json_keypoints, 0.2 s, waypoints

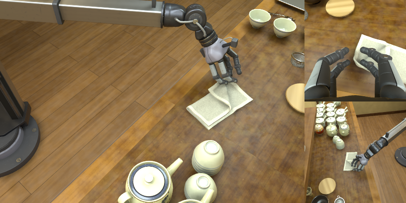R 355 1198 44, 38 55 -74, 82 -57 0, 26, tips 18 -22 146, 18 20 146, -18 21 146, -18 -21 147. Camera 1017 854 791, -61 6 -79, 9 100 1
{"arm": {"points": [309.1, 1131.9, 132.9, 336.3, 1210.8, 43.7, 374.0, 1184.4, 43.7], "thumb": [18.4, -22.1, 146.5], "index": [18.4, 19.9, 146.2], "middle": [-18.4, 21.0, 146.4], "ring": [-18.4, -21.3, 146.6]}}

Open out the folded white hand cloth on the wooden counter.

{"arm": {"points": [297.8, 1136.6, 135.5, 321.9, 1219.7, 47.8, 367.5, 1187.7, 47.8], "thumb": [18.4, -26.1, 146.8], "index": [18.4, 25.8, 146.4], "middle": [-18.4, 26.9, 146.4], "ring": [-18.4, -26.3, 146.6]}}
